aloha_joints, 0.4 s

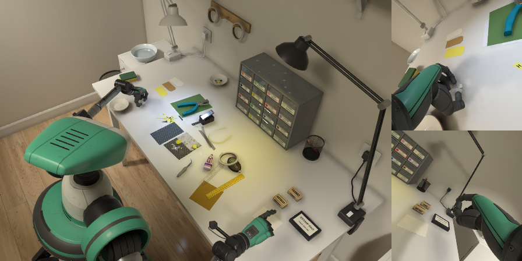R joints -8 43 16 127 20 -33 26, 546 -350 151, 67 -1 -75, 75 1 67, 0, tips 32 78 94, 29 110 122, 5 40 64, -10 37 59, -22 37 54. L joints 44 55 -11 48 56 -53 1, 564 658 6, 3 -8 -100, -87 -49 1, 11, tips 18 -29 106, 18 -65 108, 6 -44 66, -10 -41 59, -21 -40 53. Torso joints 190. Camera -10 -714 1280, 39 58 -72, 83 -56 0
[0.770, 0.967, -0.185, 0.830, 0.969, -0.917, 0.018, 0.11, 0.018, -0.029, 0.106, 0.018, -0.065, 0.108, 0.006, -0.044, 0.066, -0.010, -0.041, 0.059, -0.021, -0.040, 0.053, -0.134, 0.752, 0.276, 2.209, 0.351, -0.568, 0.462, 0.00, 0.032, 0.078, 0.094, 0.029, 0.110, 0.122, 0.005, 0.040, 0.064, -0.010, 0.037, 0.059, -0.022, 0.037, 0.054, 0.190]

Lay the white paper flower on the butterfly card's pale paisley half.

[0.764, 0.978, -0.182, 0.856, 0.968, -0.933, 0.036, 0.09, 0.018, -0.030, 0.105, 0.018, -0.062, 0.106, 0.006, -0.044, 0.067, -0.010, -0.041, 0.059, -0.021, -0.040, 0.054, -0.135, 0.752, 0.276, 2.208, 0.351, -0.567, 0.462, 0.00, 0.033, 0.078, 0.094, 0.029, 0.110, 0.122, 0.005, 0.040, 0.064, -0.010, 0.037, 0.060, -0.022, 0.037, 0.054, 0.190]
